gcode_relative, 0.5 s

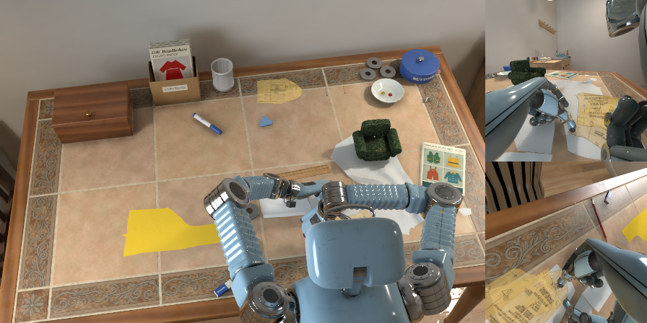R 410 -52 39, 31 -60 -74, -18 72 -67, 2, tips 17 70 127, 17 107 127, 7 70 82, -9 63 71, -21 60 63. L 502 -109 18, -54 -33 -77, -39 91 -12, 20, tips 16 -58 127, 16 -121 127, 7 -69 82, -9 -63 72, -20 -61 63. Camera -344 242 1575, 57 -4 -82, -12 -99 -4

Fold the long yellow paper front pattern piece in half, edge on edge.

T1 G91 G1 X-4.7 Y5.8 Z1.7 A0.5 B0.1 C-0.2 S9.6
T1 M100 (thumb) 0.2 -8.5 1.0
T1 M100 (index) 0.2 14.1 -0.3
T2 G91 G1 X0.0 Y0.0 Z0.0 A0.0 B0.0 C0.0 S20.2
T2 M100 (thumb) -0.4 0.6 -1.0
